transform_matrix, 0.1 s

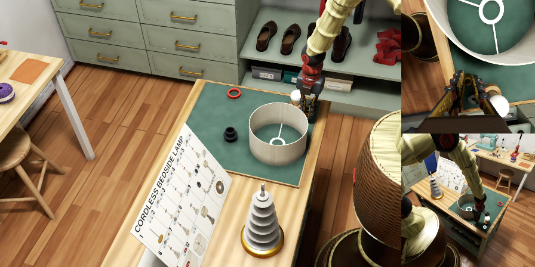R 375 -292 61, 0 0 -100, 97 -26 0, 18. Base. Camera 385 994 1383, 21 -63 -75, -97 -21 -9
matrix: 0.258 0.966 -0.003 0.375 0.966 -0.258 0.003 -0.292 0.002 -0.004 -1.000 0.061; gripper: 0.018
base: 0.000 0.000 0.000

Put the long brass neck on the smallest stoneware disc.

matrix: 0.258 0.966 -0.003 0.375 0.966 -0.258 0.003 -0.287 0.002 -0.004 -1.000 0.118; gripper: 0.013
